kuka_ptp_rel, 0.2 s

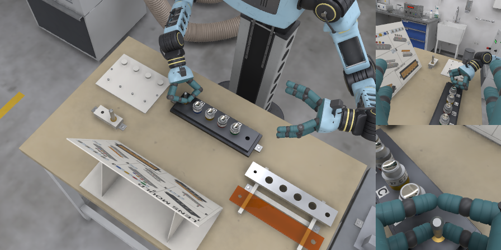R joints -13 15 -22 121 37 -54 56, 414 -16 51, 48 67 -57, 81 -59 -1, 0, tips 19 -8 108, 19 7 108, -19 10 109, -19 -11 109. L joints -3 36 36 111 -60 91 -137, 405 297 319, 35 -93 -13, -92 -36 14, 112, tips 19 66 131, 19 -66 131, -19 -66 131, -19 66 131. Torso joints 776. Base. Camera 992 407 1201, -39 -29 -87, -60 80 1

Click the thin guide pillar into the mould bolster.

R: PTP_REL {A1 -0.03, A2 0.12, A3 -0.01, A4 -0.75, A5 0.41, A6 0.69, A7 -0.54}
R: GRIP(0.6)
R: SET_thumb({thumb_x 0.0, thumb_y 2.1, thumb_z -0.8})
R: SET_index({index_x 0.0, index_y -1.7, index_z -1.3})
R: SET_middle({middle_x 0.0, middle_y -1.9, middle_z -1.0})
R: SET_ring({ring_x 0.0, ring_y 1.9, ring_z -1.0})
L: PTP_REL {A1 0.05, A2 0.03, A3 -0.07, A4 -0.06, A5 -0.02, A6 -0.02, A7 -0.01}
